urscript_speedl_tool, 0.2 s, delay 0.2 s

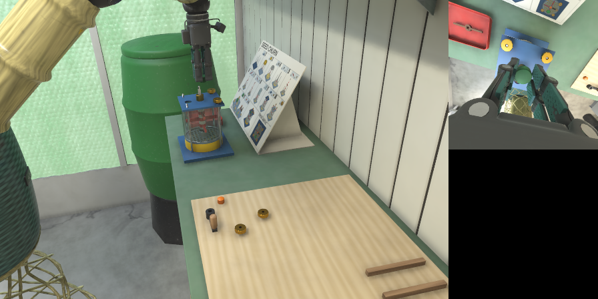R -85 303 1062, 0 100 0, 23 0 -97, 27. Base. Camera 555, -3 47 88, 100 6 0

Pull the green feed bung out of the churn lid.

speedl(in_tool([0.010, -0.002, 0.116, 0.00, 0.00, 0.00]), a=5)
rq_move(255)
set_base([0.000, 0.000, 0.00])
